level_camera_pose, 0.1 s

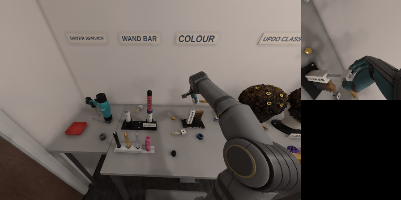R 278 358 509, 41 91 -1, 3 0 100, 25, tips 13 21 104, 18 58 105, 4 59 105. Base. Camera 577, 0 58 82, 100 0 0
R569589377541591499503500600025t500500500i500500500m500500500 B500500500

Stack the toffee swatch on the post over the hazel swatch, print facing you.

R569603377541591499503500600011t501512497i499491498m500497499
